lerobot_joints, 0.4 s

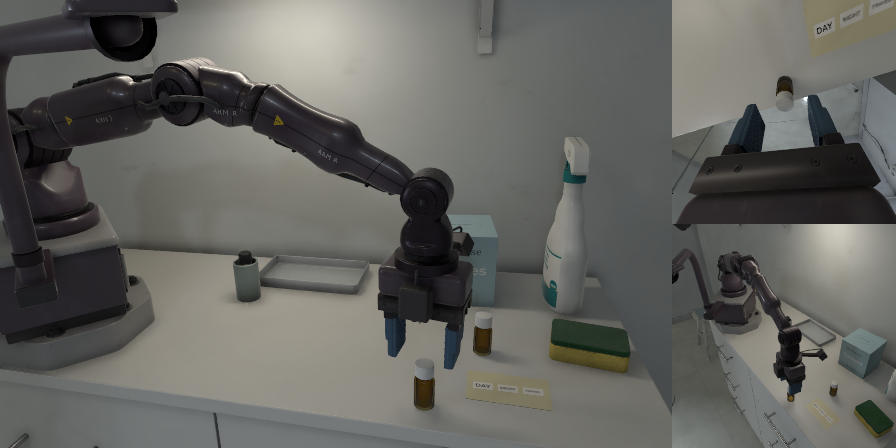R joints 55 73 6 43 -6 64 -85, 345 -459 83, 0 0 -100, 57 -82 -1, 55. Camera 12 -849 407, 47 82 -32, 86 -51 -4
{"j1.pos": 55.2, "j2.pos": 73.3, "j3.pos": 5.9, "j4.pos": 43.4, "j5.pos": -6.4, "j6.pos": 63.8, "j7.pos": -85.1, "grip.pos": 58}

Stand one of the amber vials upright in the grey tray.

{"j1.pos": 55.0, "j2.pos": 75.4, "j3.pos": 5.8, "j4.pos": 42.1, "j5.pos": -6.5, "j6.pos": 62.9, "j7.pos": -85.0, "grip.pos": 58}
